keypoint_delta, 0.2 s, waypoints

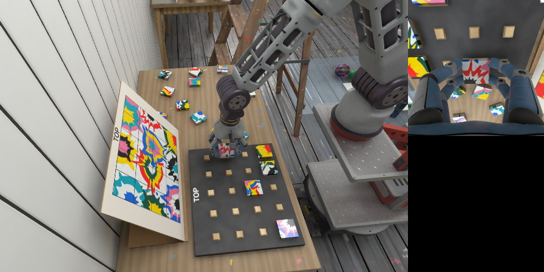R 70 684 490, -1 100 -1, -100 -1 -9, 45, tips 19 -30 146, 18 31 147, -18 31 146, -18 -31 146. Camera 746, -1 78 63, 100 1 0

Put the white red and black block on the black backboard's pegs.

R501516501486500498515500500t500509498i500486497m500487497r500514497
